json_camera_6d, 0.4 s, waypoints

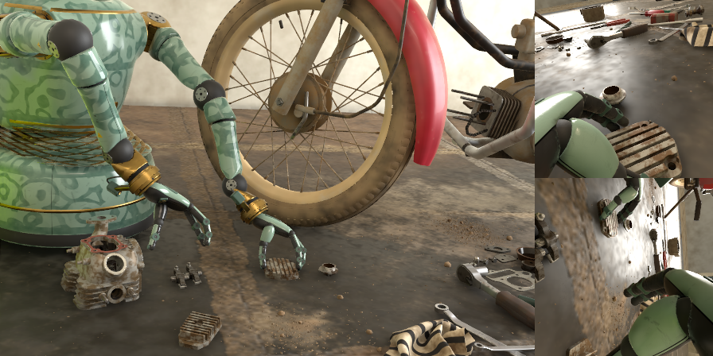R -163 119 1224, 14 97 -22, 92 -5 39, 81, tips 13 -11 103, 18 89 104, 3 90 105. L 27 181 1406, 1 94 -34, -99 -3 -12, 62, tips 13 -4 105, 18 -77 106, 4 -79 105. Camera 576, 7 -96 -28
{"right": {"position": [-0.163, 0.119, 1.224], "rotation": [-0.364, 0.255, 0.896, 0.920, -0.048, 0.388], "gripper": 0.081, "thumb": [0.013, -0.011, 0.103], "index": [0.018, 0.089, 0.104], "middle": [0.003, 0.090, 0.105]}, "left": {"position": [0.027, 0.181, 1.406], "rotation": [0.123, -0.336, -0.934, -0.992, -0.031, -0.120], "gripper": 0.062, "thumb": [0.013, -0.004, 0.105], "index": [0.018, -0.077, 0.106], "middle": [0.004, -0.079, 0.105]}}

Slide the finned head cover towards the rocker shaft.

{"right": {"position": [-0.162, 0.119, 1.224], "rotation": [-0.363, 0.244, 0.899, 0.922, -0.047, 0.385], "gripper": 0.081, "thumb": [0.013, -0.011, 0.103], "index": [0.018, 0.090, 0.104], "middle": [0.003, 0.089, 0.105]}, "left": {"position": [0.022, 0.162, 1.401], "rotation": [0.120, -0.339, -0.933, -0.993, -0.043, -0.112], "gripper": 0.043, "thumb": [0.013, -0.020, 0.104], "index": [0.017, -0.066, 0.106], "middle": [0.004, -0.069, 0.104]}}
